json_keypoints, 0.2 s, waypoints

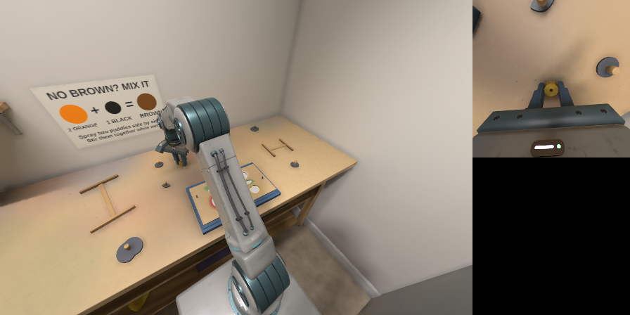R 616 38 17, 1 0 -100, 73 69 0, 27. Base. Head -31 40. Camera -3 106 533, 65 -40 -65, -52 -85 0
{"arm": {"points": [615.0, 38.2, 137.4, 598.8, 22.3, 17.3, 632.7, 54.3, 17.5]}, "base": [0.0, 0.0, 0.000], "head": [-0.548, 0.707]}

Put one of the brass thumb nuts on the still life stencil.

{"arm": {"points": [602.0, 26.3, 161.3, 596.3, 18.5, 41.2, 609.2, 34.4, 41.3]}}
